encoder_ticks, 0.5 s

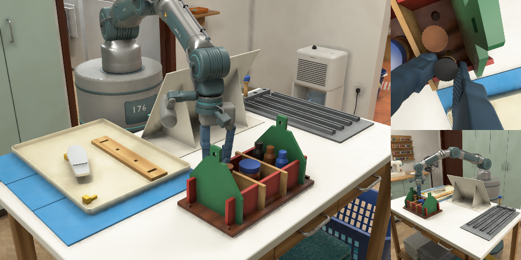R joints 14 64 49 -2 63 -163, 771 -191 978, 6 -4 -100, -50 -87 0, 28. Torso joints 264. Base. Camera 1523 -845 1513, -71 57 -41, 63 78 -1
2207,2772,2602,2030,2768,190,28,264,0,0,2048

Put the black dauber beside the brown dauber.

2207,2779,2602,2031,2763,184,38,264,0,0,2048
